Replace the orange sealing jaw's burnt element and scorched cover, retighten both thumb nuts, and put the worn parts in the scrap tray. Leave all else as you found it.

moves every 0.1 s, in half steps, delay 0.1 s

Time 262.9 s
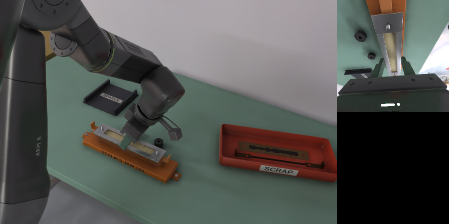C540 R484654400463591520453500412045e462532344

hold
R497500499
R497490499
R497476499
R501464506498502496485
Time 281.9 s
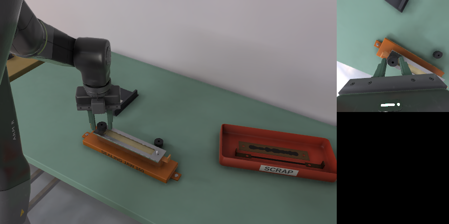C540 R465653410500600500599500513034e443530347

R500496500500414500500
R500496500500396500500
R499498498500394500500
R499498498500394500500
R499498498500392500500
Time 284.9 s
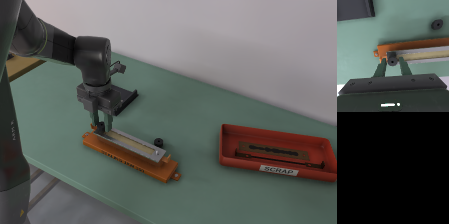C540 R465652410500600500588500453034e443530346

R499500498500500500481
hold
hold
R499498498
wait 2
R499498498502508499500
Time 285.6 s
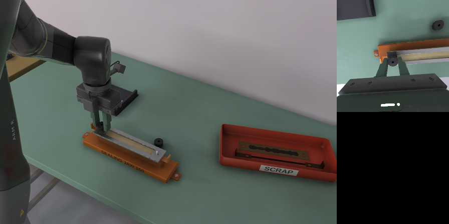C540 R465652410500600500588500453026e443530346

R499500498502546499500
R499500498500584500500
R501502497500602500500
R501502497500606500500
R499502498500608500500
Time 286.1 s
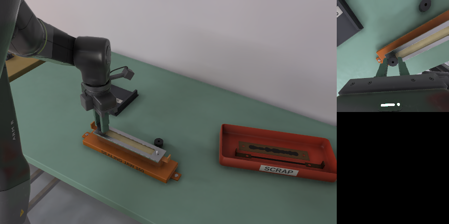C540 R465652410500600500552500415026e443530346

R499502498500608500500
R499502498500608500500
R499502498500608500500
R499502498500606500500
R499502498500606500500
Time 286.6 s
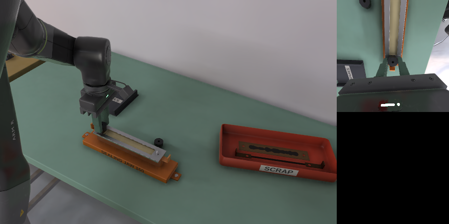C540 R465652410500600500455500411026e443530346

R499502498500608500500
R499502498500608500500
R499502498500606500500
R499502498500606500500
R499502498500608500500
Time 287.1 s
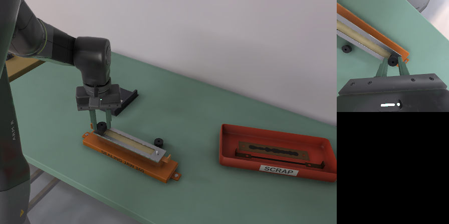C540 R465652410500600500400500490026e443530346

R501502497500608500500
R501502497500606500500
R501502497500606500500
R499502498500608500500
R499502498500608500500
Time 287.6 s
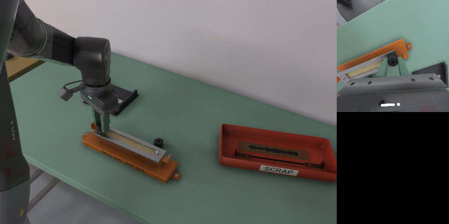C540 R465652410500600500438500579026e443530346

R501502497500608500500
R501502497500608500500
R501502497500606500500
R501502497500606500500
R501502497500608500500
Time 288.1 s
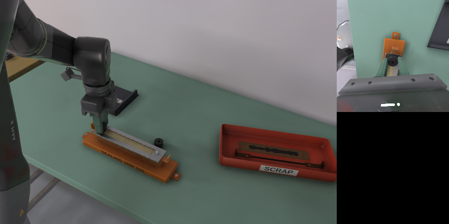C540 R465652410500600500534500594026e443530346

R501502497500608500500
R501502497500606500500
R501502497500600500500
R501502497500562500500
R501502497500522500500
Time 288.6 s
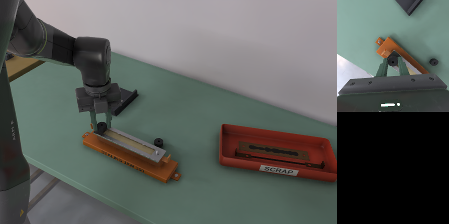C540 R465652410500600500597500523026e443530347

hold
hold
R501502497500500500510
R501502497500500500508
hold
R501502497500498500500
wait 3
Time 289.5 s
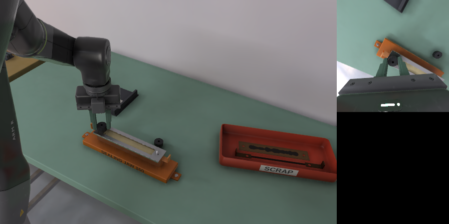C540 R465652410500600500599500513026e443530347

hold
R499498498500492500500
R499496498500454500500
R499496498500414500500
R499498498500396500500
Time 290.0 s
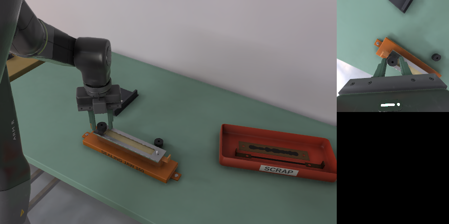C540 R465652410500600500596500527034e443530347

R497498499500394500500
R499498498500394500500
R499498498500394500500
R499498498500392500500
R499498498500392500500
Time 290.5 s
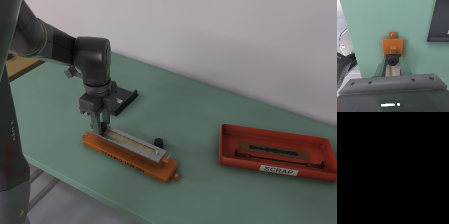C540 R465652410500600500530500595034e443530346

R499500498500394500500
R499500498500394500500
R499500498500392500500
R499498498500392500500
R499498498500394500500
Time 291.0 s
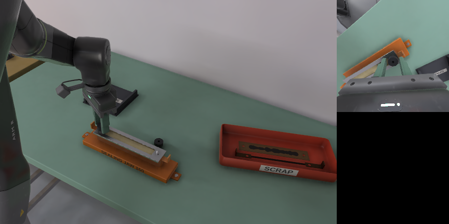C540 R465652410500600500435500576034e443530346

R499498498500394500500
R499500498500392500500
R499500498500392500500
R499500498500394500500
R499498498500394500500
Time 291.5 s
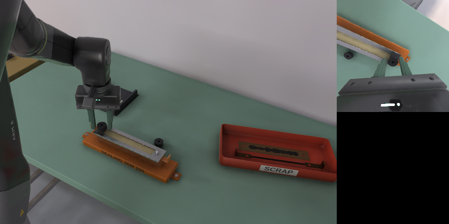C540 R465652410500600500401500485034e443530346

R499498498500392500500
R499498498500392500500
R499500498500394500500
R500500500502394499500
R500498500502392499500
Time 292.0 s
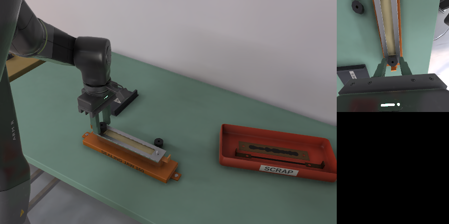C540 R465652410500600500460500408034e443530346

R499498498500392500500
R499498498500394500500
R499500498500394500500
R499498498500394500500
R499498498500400500500
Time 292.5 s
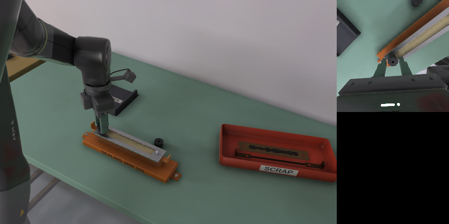C540 R465652410500600500556500417034e443530346

R499498498502438499500
R499500498502478499500
R499500498500496500500
R499500498500500500481
hold
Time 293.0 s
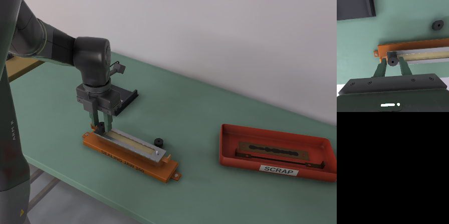C540 R465652410500600500588500453034e443530346

hold
R499498498
hold
hold
R501498497500508500500
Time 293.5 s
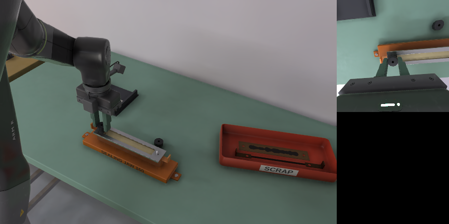C540 R465652410500600500588500453026e443530346

R501500497500544500500
R499500498500584500500
R499502498500604500500
R499502498500608500500
R501502497500608500500
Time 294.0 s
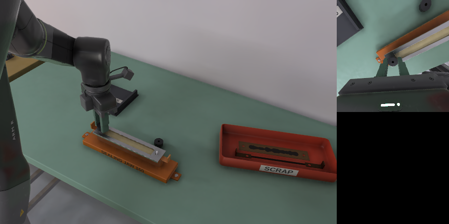C540 R465652410500600500552500415025e443530346

R501502497500608500500
R501502497500608500500
R501502497500608500500
R501502497500608500500
R501502497500608500500
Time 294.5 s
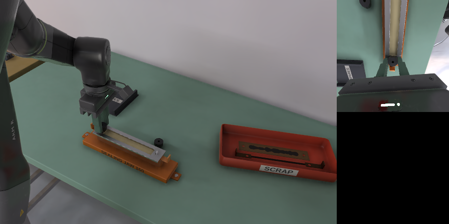C540 R465652410500600500455500410025e443530347

R501502497500606500500
R501502497500606500500
R501502497500608500500
R501502497500608500500
R501502497500608500500
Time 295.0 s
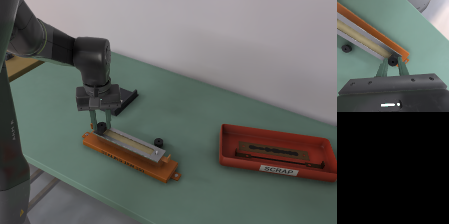C540 R465652410500600500401500490025e443530347

R501502497500608500500
R501502497500608500500
R501502497500610500500
R501502497500610500500
R499502498500608500500
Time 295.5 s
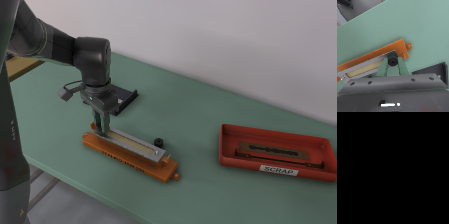C540 R465652410500600500438500579025e443530347

R499502498500608500500
R499502498500610500500
R499502498500610500500
R499500498500610500500
R499500498500612500500
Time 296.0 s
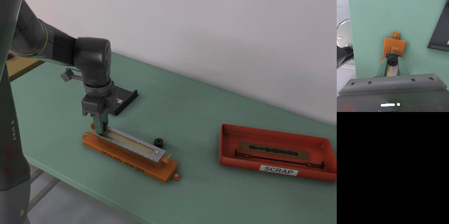C540 R465653410500600500532500595027e443530347

R501500497502612499500
R499500498502608499500
R499500498500604500500
R499500498500566500500
R499500498500524500500
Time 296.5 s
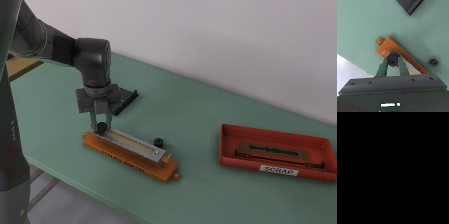C540 R465653410500600500595500533027e443530347

hold
hold
R500500500500502500510
R500500500500502500509
hold
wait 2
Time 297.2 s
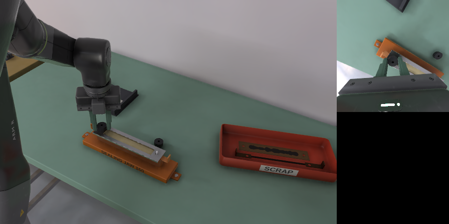C540 R465653410500600500599500514035e443530347

hold
R499496498500498500500
R499488498500484500500
R499480498500468500500
R501472497500458500500
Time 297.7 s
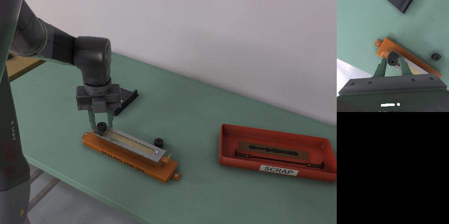C540 R465651410500600500598500522034e443530346

R508470498500454500507
R526474498500444500500
R549480499500432500500
R574490499500418500500
R590498500500408500500
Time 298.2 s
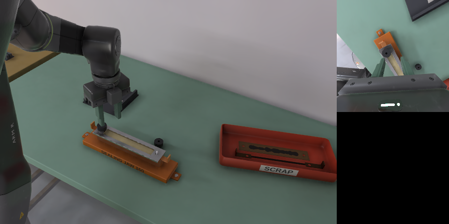C540 R473645410500600500572500569041e445529343

R597500499500404500500
R596500497502402499500
R587508497502402499500
R576522498499402498500
R558540499499402498500
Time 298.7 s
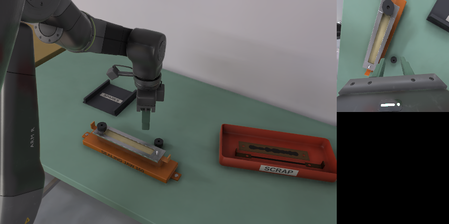C540 R498647411499600500490500599041e455532348

R538552500502406499500
R520550499502426499500
R508538498499450498500
R501520497499474498500
hold
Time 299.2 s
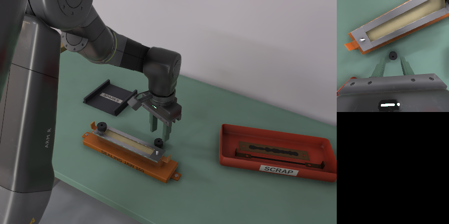C540 R506658411500600500430500571041e463538356

hold
hold
R498514501
R498530501
R499536498
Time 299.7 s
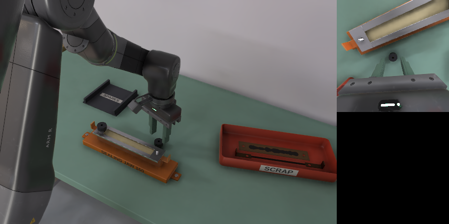C540 R506661411500600500429500571041e463538358

R499532498
R499518498
hold
hold
R499498498500500500474
hold
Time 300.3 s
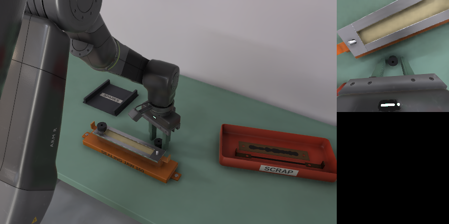C540 R506667411500600500429500571041e465541361

hold
hold
hold
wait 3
R499488498502480499500
R499474498502458499500
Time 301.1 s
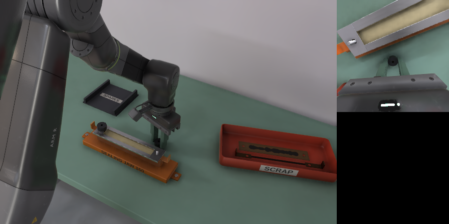C540 R506667411500600500429500571026e465541361

R498458496500434500500
R498448496500414500500
R499446494500404500500
R500450491500402500500
R499456485500402500500
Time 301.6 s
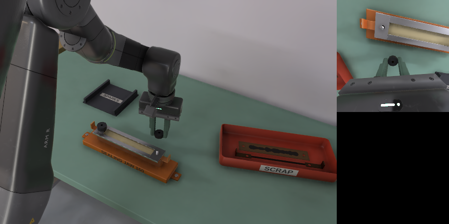C540 R506656410500600501401500513026e462537355

R496460480500402500500
R498466474500402500500
R497472470499402498500
R496476463499402498500
R495482457500402500500
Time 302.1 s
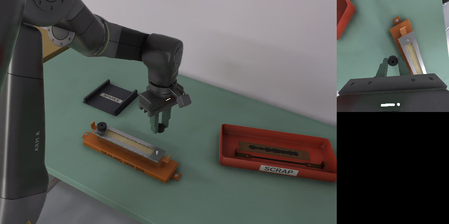C540 R506646405500600500430500428026e459532346

R497488452500402500500
R496494450500402500500
R496504454500402500500
R496514462500404500500
R498520474500424500500
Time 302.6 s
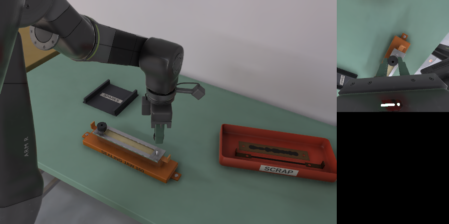C540 R505644392500600500515500401026e457528337

R499520489500448500500
R498512496499472498500
R497504499499490498500
hold
hold
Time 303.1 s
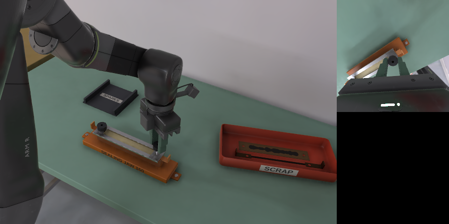C540 R505648389500600500555500417026e457529338

hold
R499498498
R499500498500494500500
R497504499501484502500
R497510499500474500500
R497512499500466500500
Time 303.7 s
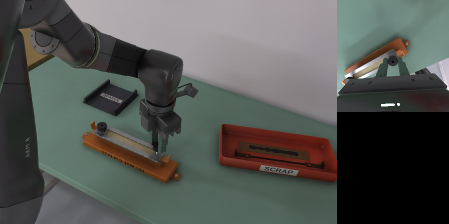C540 R505648389500600500562500421026e457529338

R497514499500470500500
R499514498502484499500
R499508498502494499500
hold
hold
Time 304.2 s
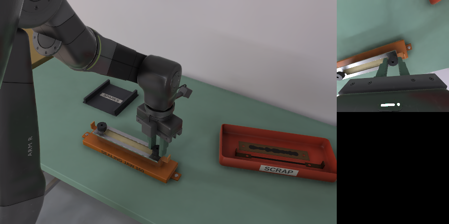C540 R505651389500600500575500434026e458529340

R499502498500546500500
R500502500500594500500
R500502500500610500500
R500502500500612500500
R500502500500612500500
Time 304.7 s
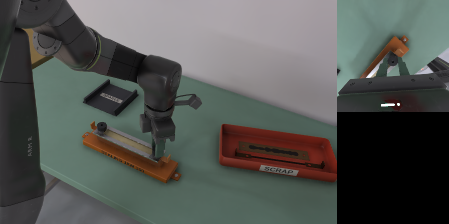C540 R505651389500600500520500402026e458529340

R501502497500612500500
R501502497500614500500
R501502497500614500500
R501502497500612500500
R499502498500612500500
